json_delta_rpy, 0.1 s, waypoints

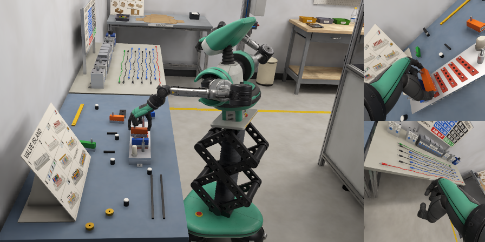R 375 -422 224, 0 2 -100, 100 0 0, 12, tips 17 27 106, 17 66 108, 6 43 74, -10 40 66, -21 40 59. L 268 555 109, 1 0 -100, -88 -47 -1, 47, tips 15 -5 124, 15 -90 125, 6 -45 63, -10 -42 56, -22 -41 51. Base. Camera -523 1863 897, 36 -82 -44, -90 -43 7

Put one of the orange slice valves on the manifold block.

{"right": {"position": {"x": 0.4, "y": -0.1, "z": -0.1}, "thumb": {"thumb_x": 0.0, "thumb_y": 0.1, "thumb_z": -0.1}, "index": {"index_x": 0.9, "index_y": -0.1, "index_z": 0.1}, "middle": {"middle_x": 0.0, "middle_y": 0.1, "middle_z": 0.2}, "ring": {"ring_x": 0.0, "ring_y": -0.7, "ring_z": -0.1}, "little": {"little_x": 0.2, "little_y": 0.0, "little_z": 0.0}}, "left": {"position": {"x": -11.9, "y": 7.9, "z": -7.3}, "rotation": {"roll": 0.0, "pitch": 0.0, "yaw": 2.5}, "grip": 0.34, "thumb": {"thumb_x": 0.4, "thumb_y": -17.2, "thumb_z": -0.7}, "index": {"index_x": 1.0, "index_y": 17.6, "index_z": 0.1}, "middle": {"middle_x": 0.0, "middle_y": 0.0, "middle_z": -0.1}, "ring": {"ring_x": 0.7, "ring_y": 0.5, "ring_z": 0.2}, "little": {"little_x": 0.8, "little_y": 0.9, "little_z": 0.7}}, "base": {"forward": -0.2, "left": 0.2, "turn_left": 0.0}}
